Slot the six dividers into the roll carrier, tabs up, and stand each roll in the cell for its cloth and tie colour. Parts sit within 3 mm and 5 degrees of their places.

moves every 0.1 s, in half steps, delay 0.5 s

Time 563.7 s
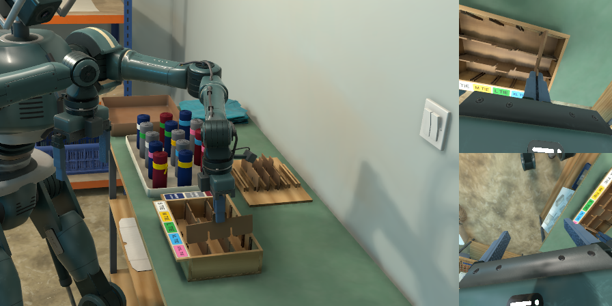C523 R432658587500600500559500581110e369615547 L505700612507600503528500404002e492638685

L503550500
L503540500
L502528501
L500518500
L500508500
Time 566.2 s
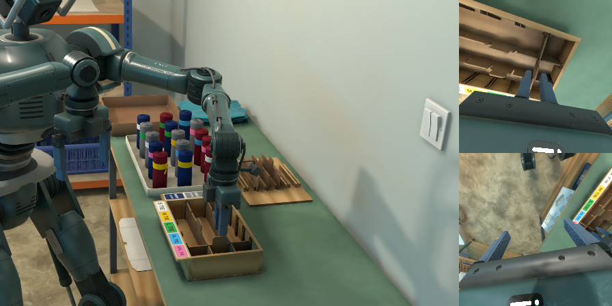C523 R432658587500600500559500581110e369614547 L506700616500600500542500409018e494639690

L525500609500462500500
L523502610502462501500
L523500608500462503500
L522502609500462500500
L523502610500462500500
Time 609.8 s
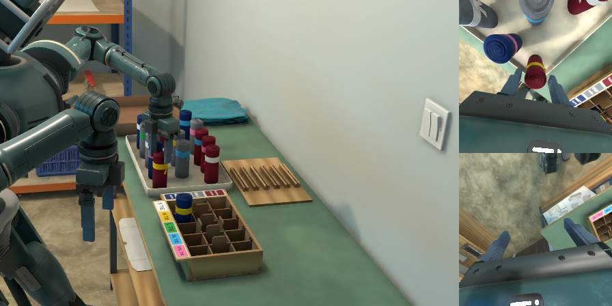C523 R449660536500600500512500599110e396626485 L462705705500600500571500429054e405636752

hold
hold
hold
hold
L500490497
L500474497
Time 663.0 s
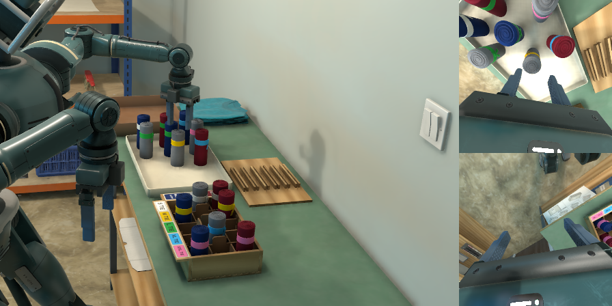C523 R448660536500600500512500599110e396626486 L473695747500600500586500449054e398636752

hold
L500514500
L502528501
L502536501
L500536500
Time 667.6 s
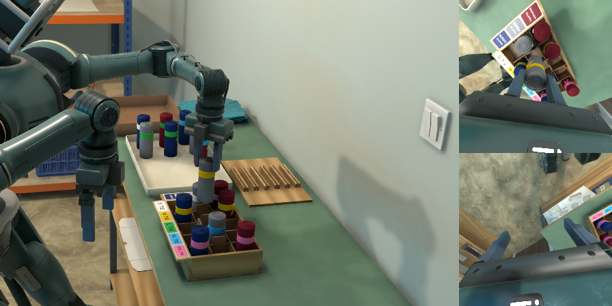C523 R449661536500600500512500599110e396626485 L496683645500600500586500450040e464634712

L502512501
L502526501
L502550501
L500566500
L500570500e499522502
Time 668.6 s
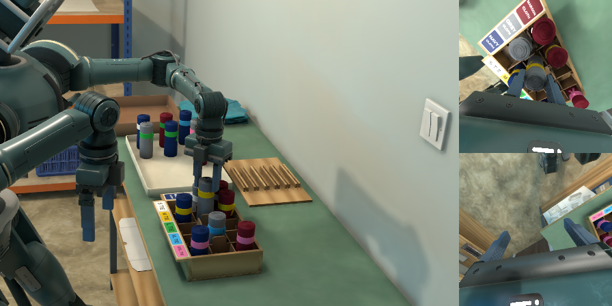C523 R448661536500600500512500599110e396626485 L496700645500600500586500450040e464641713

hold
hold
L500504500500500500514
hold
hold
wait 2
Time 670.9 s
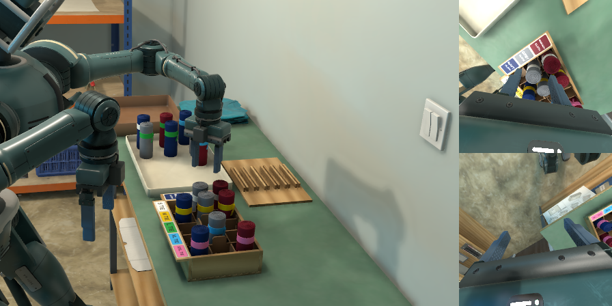C523 R449660536500600500512500599110e396626485 L495690670500600500586500450054e449637732

L497502616
L495504618
L495504618
L494506617
L495506615
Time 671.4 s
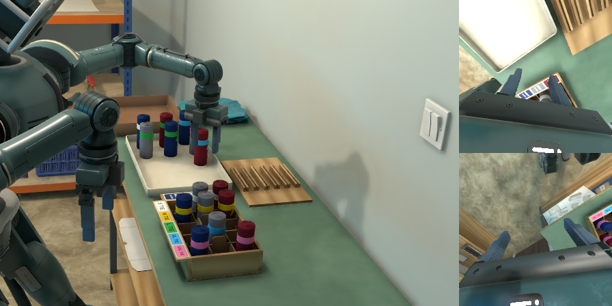C523 R449661536500600500512500599110e396626485 L493690701500600500586500450054e430637745

L496508611
L497514604
L497518580
L497518546
L500516518
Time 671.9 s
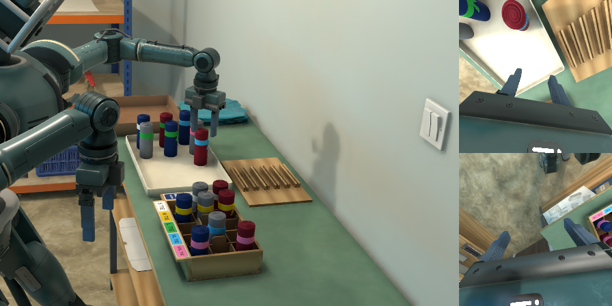C523 R449661536500600500512500599110e396626485 L492692732500600500586500450054e418637749

L500512506
L500508500
hold
hold
hold
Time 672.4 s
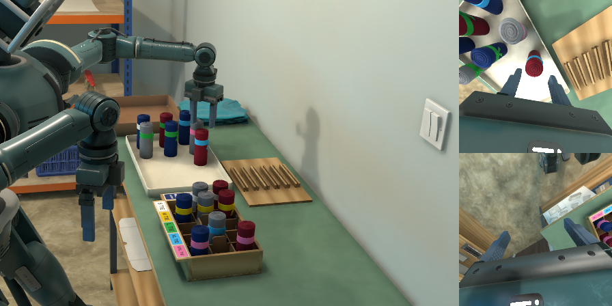C523 R449661536500600500512500599110e396626485 L491695752500600500586500450054e416637750

L500512500
L500524500
L500532500
L502532501
L500526500
L500516500
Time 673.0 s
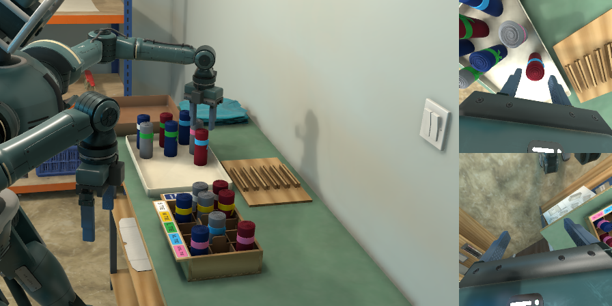C523 R449661536500600500512500599110e396626485 L491697752500600500586500450054e416637750

L500506500
hold
hold
L500500500501500498478
hold
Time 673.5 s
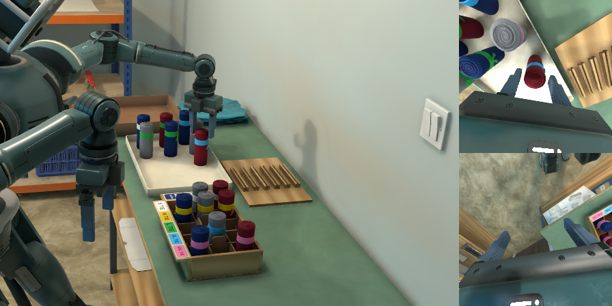C523 R449661536500600500512500599110e396626485 L491704752500600500586500450054e417638750

hold
hold
hold
hold
L500492500500500500490
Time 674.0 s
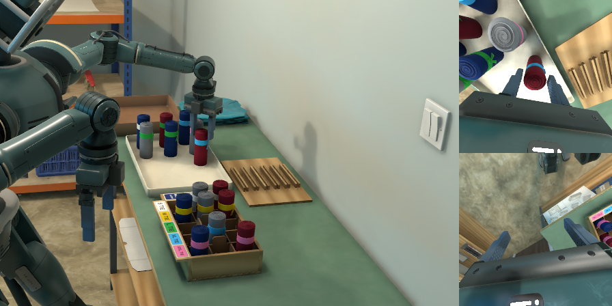C523 R449661536500600500512500599110e396626485 L491705752500600501586500450041e416638750

L498474499
L502450489
L505424473
L508414454499500502500
L512418434
Re499500502 L516432418e529488491
L518444407
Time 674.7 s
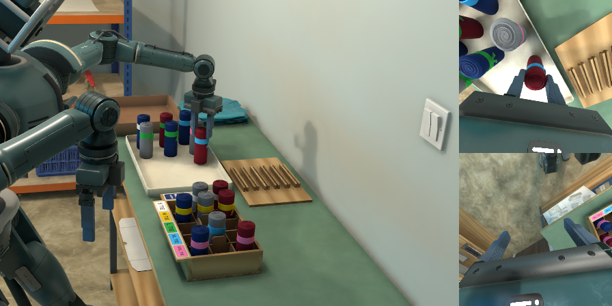C523 R449661536500600500512500599110e396626485 L491699751501600501586500450040e416637750

L520454401
L518466397
L520472395
L521476394
L521482391
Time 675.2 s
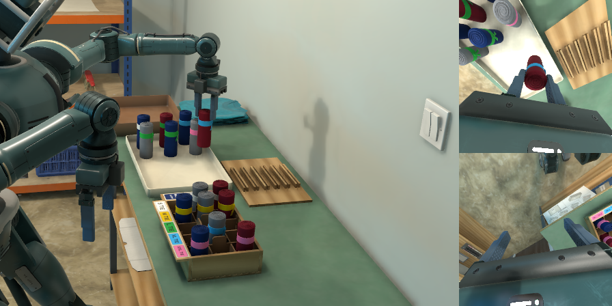C523 R448661536500600500512500599110e396626485 L494681736500600501586500450040e421635748

L521486391
L519488392e562488456
L519490392e562484450
L521492391
L521494391
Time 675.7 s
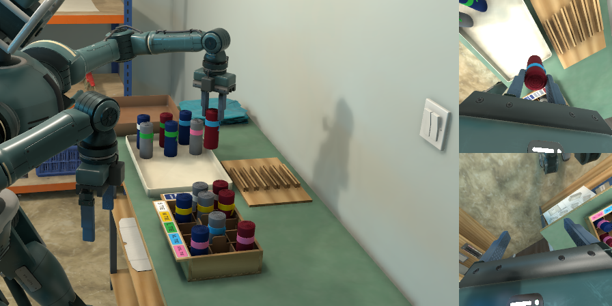C523 R449661536500600500512500599110e396626486 L499673709500600501586500450040e436633741

L521494391
L519498392
L521500391e553488421
L521502391
L519504392
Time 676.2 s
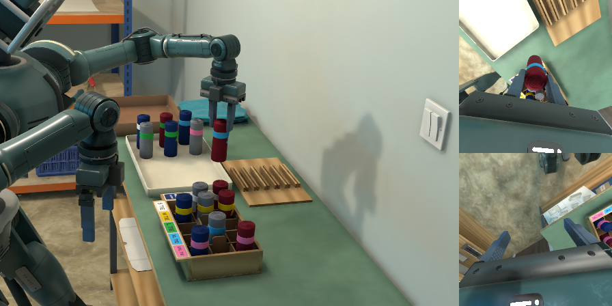C523 R449661536500600500512500599110e396626486 L506670677500600501586500450040e453630728

L519508392
L521516394
L520526395
L517540411e519510421
L512552434
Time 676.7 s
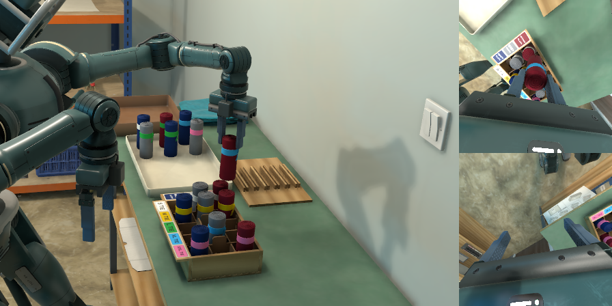C523 R449661535500600500512500599110e396626486 L511670651500600500586500450040e467629707

L509552463
L505542486
L500524497
L499512502
L502506501
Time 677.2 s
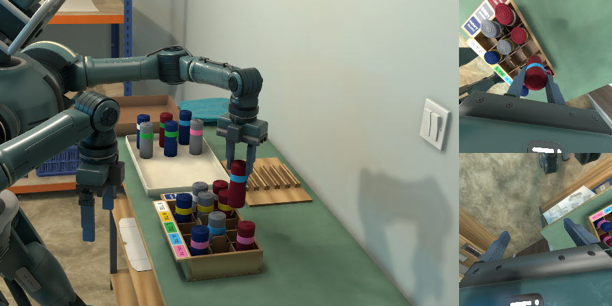C523 R449660535500600500512500599110e396625485 L516677626500600500586500450040e473631685

hold
hold
hold
L500512500
L502526501
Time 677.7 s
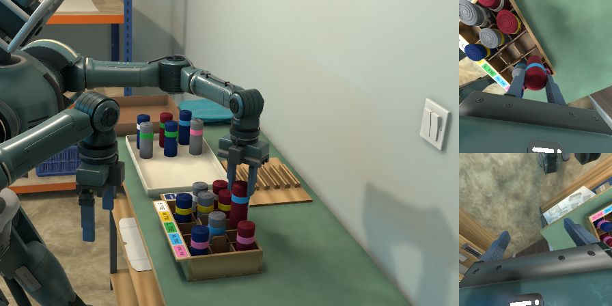C523 R448661536500600500512500599110e396626485 L517685622500600500586500450040e474635683

L502548501
L502562501
L502568501
L503560500
L500544500e500514497
L498528499
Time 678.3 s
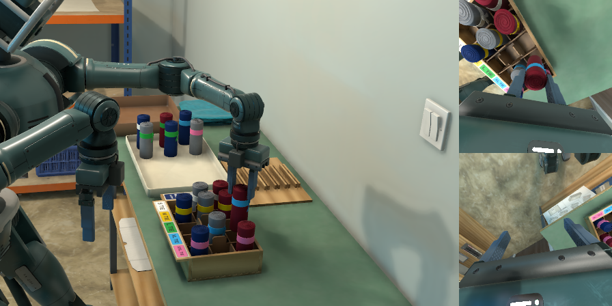C523 R449661536500600500512500599110e396626485 L517689622500600500586500450040e474637683

L500510500
hold
hold
L500504500500500500514
hold
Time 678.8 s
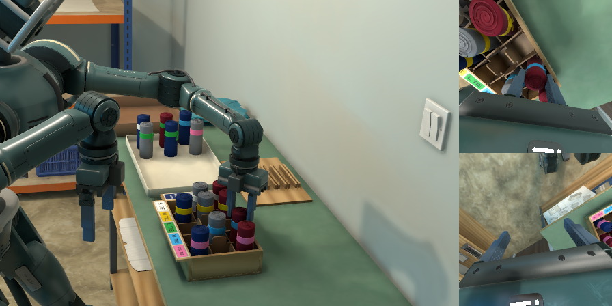C523 R449661536500600500512500599110e396626485 L517704622500600500586500450040e473643683

hold
hold
hold
hold
L502496501
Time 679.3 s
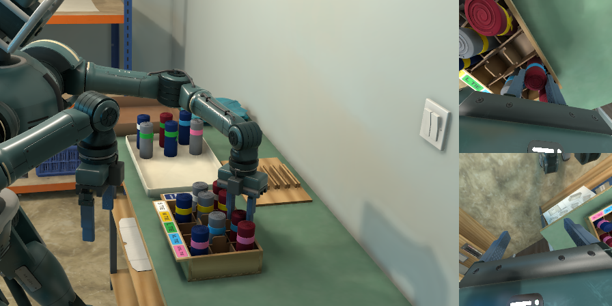C523 R449661536500600500512500599110e396626485 L517705622500600500586500450049e473644683

L500480500
L499460502
L496436507
L494420519500498500500
L485426548
L474446578
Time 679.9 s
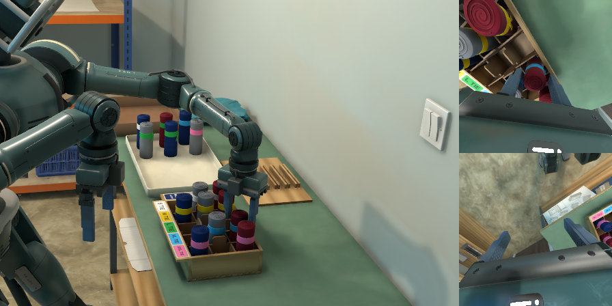C523 R449661536500600500512500599110e396626485 L517704623500600500586500450054e473643683

Re502500501 L467472599502498501500e474484600
L465488605e466488600
L463500606502498501500
L463502606499498502500
L462500608499498502500
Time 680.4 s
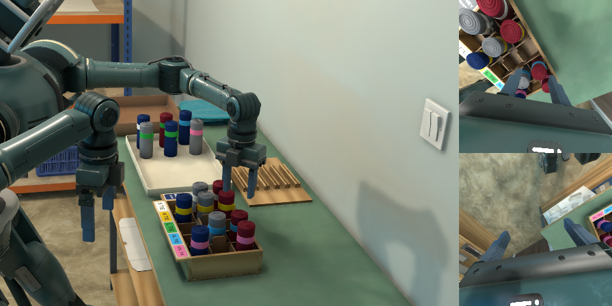C523 R449661535500600500512500599110e396626485 L514687632501600500587499450054e472636694

L462500608502498501500
L463500606502498501500
L465502607e429500576
L464502609500498500500e421494569
L465500607500496500500
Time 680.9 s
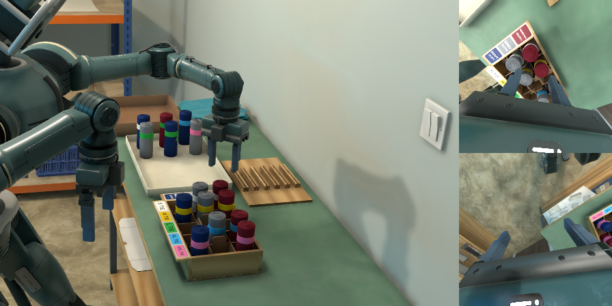C523 R449660536500600500512500599110e396627486 L504685660501600500588499452054e459635720

L463500606
L463500606
L463502606502498501500
L463502606
L465502607500498500500
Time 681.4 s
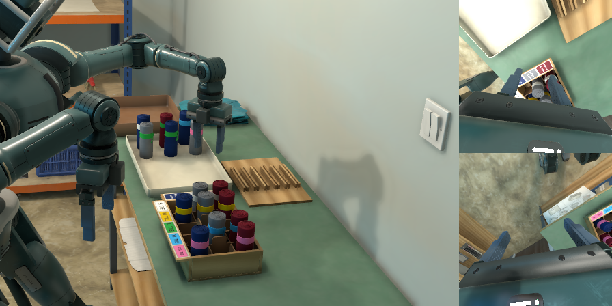C523 R448661536500600500512500599110e396626485 L494685688501600500589499454054e439635739

L464502609500498500500
L465504607
L463506606502498501500
L463508606502496501500
L463510606
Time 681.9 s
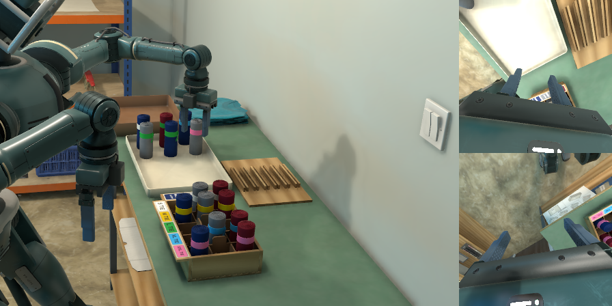C523 R449661536500600500512500599110e396626485 L484685716500600500590500455054e417636750

L463514606500498500500e452502503
L465520605501498498500e458504503
L470526593e470504503
L474530576
L485530545500498500500
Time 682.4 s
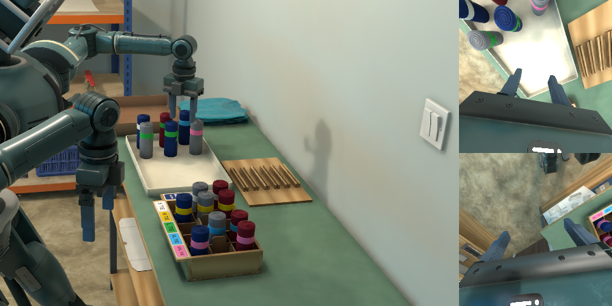C523 R448661536500600500512500599110e396626485 L474687744500600500590500457054e400635752

L493526520
L499518504
L500510500
hold
L500502500
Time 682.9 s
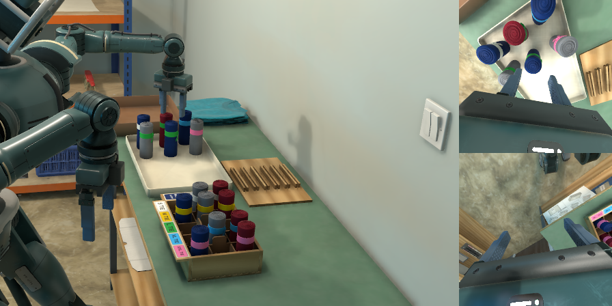C523 R449661536500600500512500599110e396626485 L466694765500600500591500459054e392636752

hold
hold
L501512498
L501524498
L501534498502500501500
L500534500
